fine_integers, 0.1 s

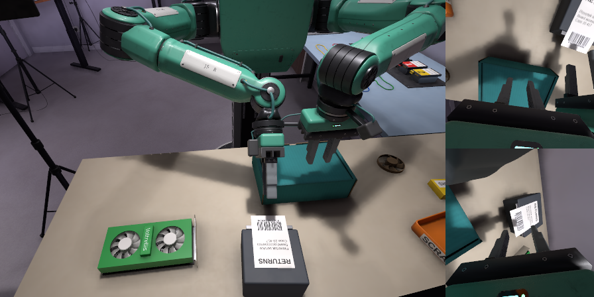R 739 -97 128, 70 -6 -71, 71 -7 70, 46. L 680 25 163, 0 0 -100, 2 -100 0, 30. Base. Camera 1067 -213 556, -74 4 -67, 7 100 -3
73934,-9718,12798,18330,16761,6934,4559,67998,2527,16277,-31410,-365,-32,2957,0,0,0

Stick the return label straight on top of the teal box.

74500,-9959,11995,18328,16764,6939,4559,68052,3485,16288,-31409,-364,-34,2957,-6,-14,1
